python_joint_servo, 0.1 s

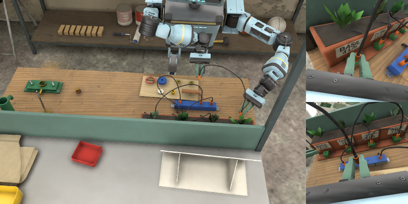R joints 144 3 -105 115 -129 90 115, 512 47 190, 86 1 -50, 2 -100 1, 12. L joints 112 60 -93 87 -57 25 -42, 674 288 93, 63 -61 -48, -69 -72 -1, 12. Torso joints 377. Base. Camera 1728 -89 1398, -64 -6 -77, -9 100 -1
right.servo_j([2.506, 0.059, -1.835, 1.999, -2.257, 1.576, 2.005])
right.gripper.move(0.012)
left.servo_j([1.962, 1.053, -1.626, 1.525, -0.996, 0.432, -0.729])
left.gripper.move(0.012)
torso.move(0.377)
base.move(0.000, 0.000, 0.000)

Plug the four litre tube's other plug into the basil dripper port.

right.gripper.move(0.000)
left.servo_j([1.932, 0.992, -1.616, 1.464, -0.994, 0.414, -0.745])
left.gripper.move(0.000)
